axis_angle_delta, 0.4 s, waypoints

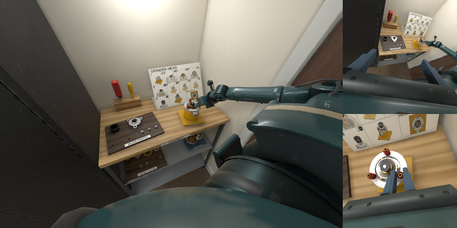R 441 -556 135, 63 -19 -75, -29 -96 0, 16. L 295 182 587, 54 -59 -60, -60 -77 21, 110. Base. Head -38 42. Camera 95 -52 573, 58 -46 -67, -62 -78 0

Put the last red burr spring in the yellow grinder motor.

right position: 0.0 0.0 -0.3; gripper: 1.2
base: 0.0 0.0 0.0
